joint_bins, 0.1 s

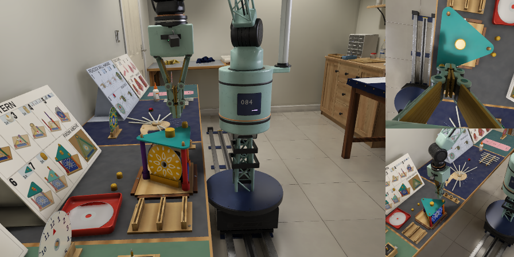R joints 25 39 101 0 40 -25, 735 -337 199, 0 0 -100, 0 -100 0, 0. Torso joints 162. Camera 1536 -278 429, -94 -1 -34, 0 100 -4

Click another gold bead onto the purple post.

133 132 120 128 133 123 58 128
